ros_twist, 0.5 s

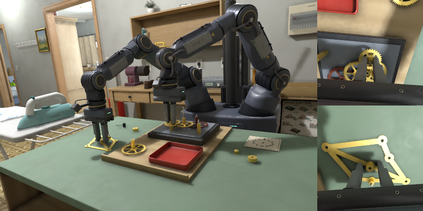R 612 -330 17, 0 0 -100, -1 -100 0, 30. L 483 -92 76, 0 0 -100, 0 -100 0, 11. Base. Camera 1162 298 311, -82 -53 -22, -53 85 -8

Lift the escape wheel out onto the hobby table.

right_twist: {linear: {x: 0.000, y: 0.001, z: 0.020}, angular: {x: 0.00, y: 0.00, z: 0.00}}
right_gripper: {position: 0.030}
left_twist: {linear: {x: 0.001, y: -0.001, z: 0.034}, angular: {x: 0.00, y: 0.00, z: 0.00}}
left_gripper: {position: 0.000}
cmd_vel: {linear: {x: 0.000, y: 0.000}, angular: {z: 0.000}}
